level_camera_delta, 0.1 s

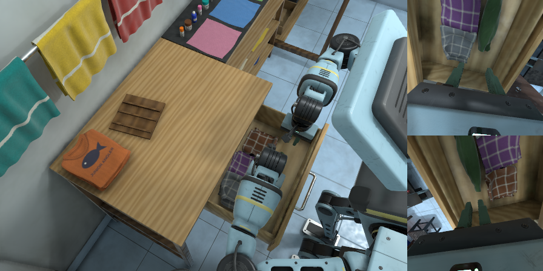R 309 998 519, 0 100 0, -86 0 51, 15. L 176 994 343, 0 100 1, 89 1 -46, 50. Base. Camera 1811, -1 88 48, 100 2 0

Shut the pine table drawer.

R511499481500501499495 L492482491500496500505
